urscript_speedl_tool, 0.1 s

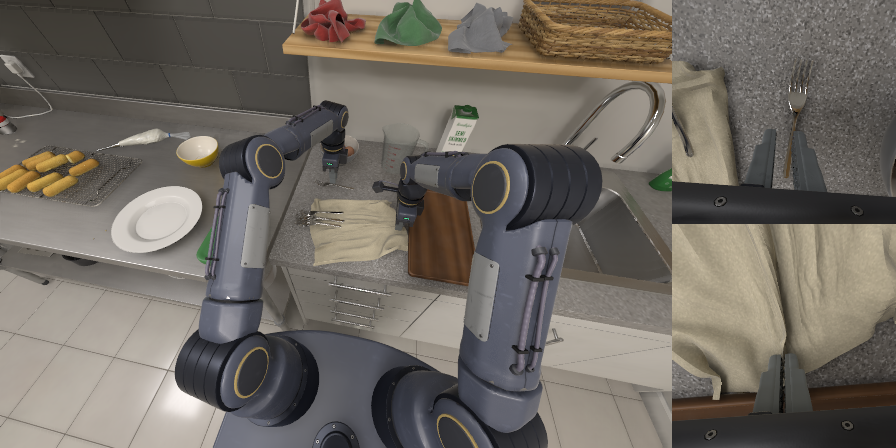R 195 613 443, 0 100 0, 19 0 98, 2. L -9 583 624, 0 100 0, 17 0 99, 14. Base. Head 11 54. Camera 635, 0 81 59, 100 0 0

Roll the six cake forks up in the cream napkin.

speedl(in_tool([0.000, 0.000, 0.000, 0.00, 0.00, 0.00]), a=5) # right
rq_move(255) # right
speedl(in_tool([0.034, -0.216, 0.004, 0.00, -0.01, -0.23]), a=5) # left
rq_move(216) # left
set_base([0.000, 0.000, 0.00])
set_head([0.00, 0.00])
